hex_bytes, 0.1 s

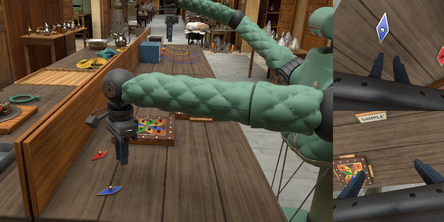R 20 187 1621, 0 100 0, -6 0 100, 110. L -112 416 735, 1 100 1, -51 0 86, 22. Base. Camera 1318, 1 35 94, 100 -3 0

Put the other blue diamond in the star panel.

80080080080080080000088D7AC881800800800CC4800800800
